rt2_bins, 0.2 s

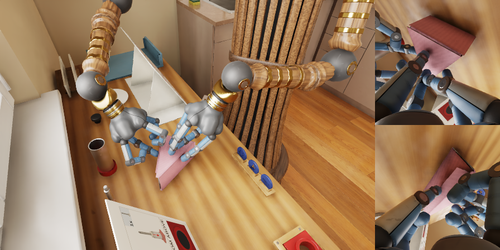R 683 -194 62, -7 55 -83, -11 82 56, 16, tips 0 -1 180, 35 0 132, 0 35 132, -34 0 132. L 644 -113 86, 40 -44 -81, -79 28 -55, 0, tips 0 -27 161, 32 -5 190, -1 -35 190, -32 -3 190. Base. Camera 1064 135 646, -64 -34 -69, -44 90 -4

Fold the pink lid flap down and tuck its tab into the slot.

0 127 130 126 128 128 128 227 128 128 128 128 128 128 128 128 128 128 128 128 128 128 128 128 128 128 255 128 128 128 130 128 128 128 128 128 128 128 128 128 128 128
